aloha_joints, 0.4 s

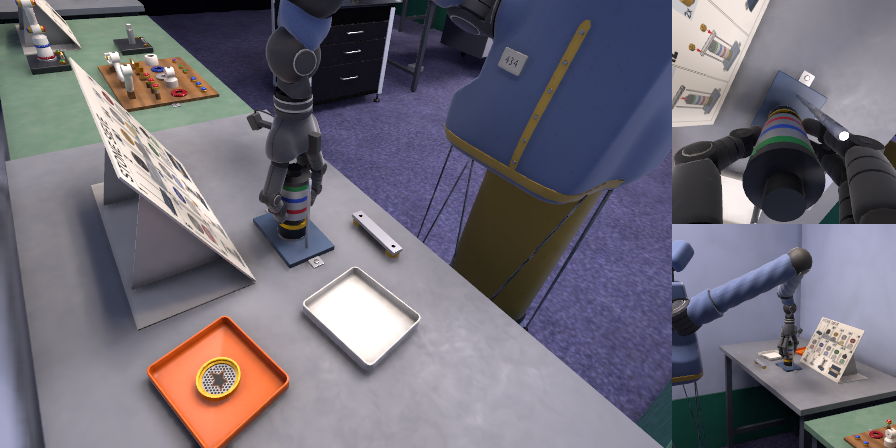R joints 121 24 -122 115 -62 19 -29, 680 -68 904, -1 0 -100, -90 -44 1, 48, tips 0 -38 177, 15 32 178, -15 33 178. Torso joints 578. Base. Camera 968 431 1347, -47 -60 -65, -82 56 8
[2.114, 0.419, -2.128, 2.000, -1.083, 0.325, -0.501, 0.31, 0.000, -0.038, 0.177, 0.015, 0.032, 0.178, -0.015, 0.033, 0.178, 0.578, 0.000, 0.000, 0.000]

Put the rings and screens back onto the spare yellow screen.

[2.095, 0.419, -2.132, 2.001, -1.077, 0.303, -0.499, 0.22, 0.000, -0.023, 0.173, 0.015, 0.019, 0.175, -0.015, 0.021, 0.175, 0.578, 0.000, 0.000, 0.000]
